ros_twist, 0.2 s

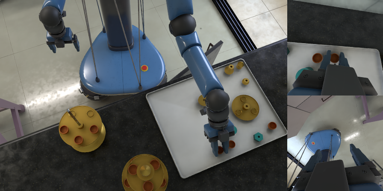R 240 -220 -1, 0 0 -100, 0 -100 0, 94. L 746 376 31, 63 14 -77, 21 -98 0, 29. Base. Camera 910 74 1062, -37 3 -93, 8 100 0

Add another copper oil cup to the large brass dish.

right_twist: {linear: {x: 0.000, y: 0.000, z: 0.000}, angular: {x: 0.00, y: 0.00, z: 0.00}}
right_gripper: {position: 0.094}
left_twist: {linear: {x: -0.002, y: -0.005, z: 0.056}, angular: {x: 0.00, y: 0.00, z: 0.00}}
left_gripper: {position: 0.023}
cmd_vel: {linear: {x: 0.000, y: 0.000}, angular: {z: 0.00}}
